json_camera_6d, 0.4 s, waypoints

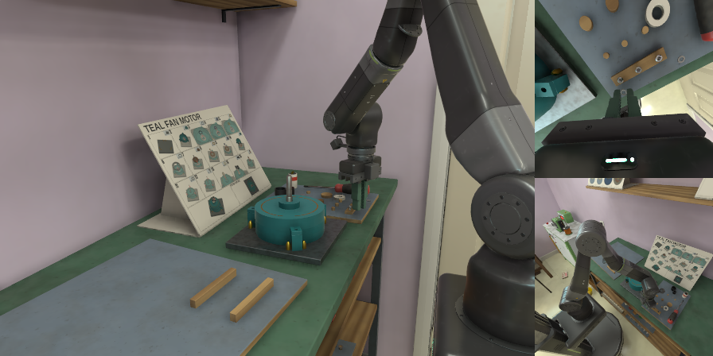R 235 67 1036, 3 96 29, 78 -20 60, 11. Base. Camera 403, -3 -96 -28
{"arm": {"position": [0.235, 0.067, 1.036], "rotation": [-0.629, -0.202, 0.751, 0.777, -0.204, 0.596], "gripper": 0.011}, "base": [0.000, 0.000, 0.000]}

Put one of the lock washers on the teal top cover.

{"arm": {"position": [0.192, 0.024, 0.975], "rotation": [-0.512, -0.223, 0.830, 0.859, -0.167, 0.485], "gripper": 0.000}, "base": [0.000, 0.000, 0.000]}
